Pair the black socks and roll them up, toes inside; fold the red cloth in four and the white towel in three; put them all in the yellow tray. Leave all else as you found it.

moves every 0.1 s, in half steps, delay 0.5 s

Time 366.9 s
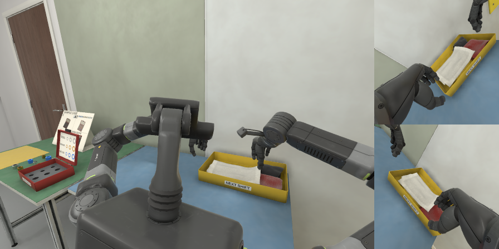C515 R566579404502599514512486598044t515517625i521577625m504576626r488577621l473579610e610554313 L510579432510599509427514433044t515483624i521424626m504423625r488423622l472422609e413561421

hold
hold
hold
hold
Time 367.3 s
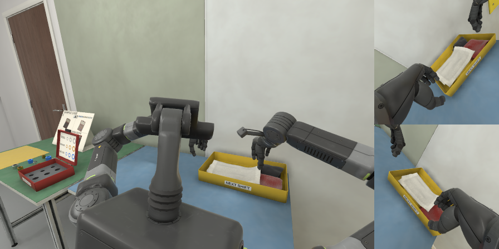C515 R566579404502599514512486598044t515517625i521577625m504576626r488577621l473579610e610554313 L510579432510599509427514433044t515483624i521424626m504423625r488423622l472422609e413561421

hold
hold
hold
hold
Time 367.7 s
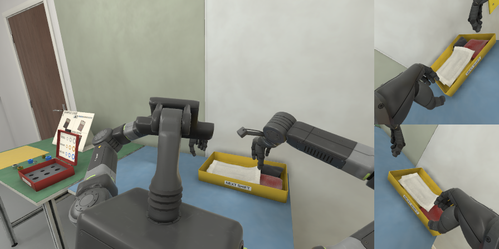C515 R566579404502599514512486598044t515517625i521577625m504576626r488577621l473579610e610554313 L510579432510599509427514433044t515483624i521424626m504423625r488423622l472422609e413561421

done
